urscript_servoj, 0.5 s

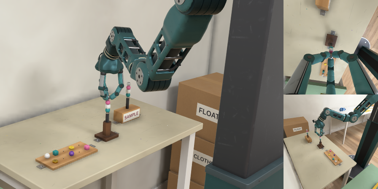R joints 23 32 78 6 -70 171, 581 -200 165, 0 0 -100, -97 24 0, 9, tips 0 -12 152, 12 7 152, -12 7 152. Torso joints 776. Base. Camera -578 921 740, 63 -71 -33, -73 -68 7
servoj([0.4017, 0.5608, 1.3572, 0.1106, -1.2274, 2.9800])
rq_move(239)
set_thumb([0.000, -0.012, 0.152])
set_index([0.012, 0.007, 0.152])
set_middle([-0.012, 0.007, 0.152])
set_torso([0.776])
set_base([0.000, 0.000, 0.0000])

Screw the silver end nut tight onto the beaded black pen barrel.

servoj([0.4135, 0.5745, 1.3186, 0.1648, -1.2286, 2.8939])
rq_move(230)
set_thumb([0.000, -0.015, 0.152])
set_index([0.014, 0.008, 0.153])
set_middle([-0.015, 0.009, 0.153])
set_base([0.000, 0.000, 0.0002])
